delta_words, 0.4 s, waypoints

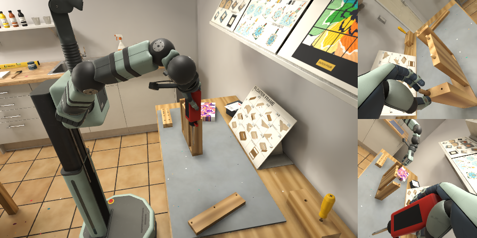R 12 343 645, 3 99 15, 26 -15 95, 25, tips -16 18 97, 20 50 103, 8 61 105, -10 61 102. L 10 553 1158, 0 100 0, -61 0 79, 20, tips 12 -23 105, 20 -56 105, 5 -56 105, -8 -34 55. Base. Camera 816, -3 53 85, 100 7 0

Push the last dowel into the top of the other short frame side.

R up 1 tipaway 0 close 15t526546481i497479489m498485495r502492498 L up 19 away 1 open 1t500500500i500500500m500500500r500500500
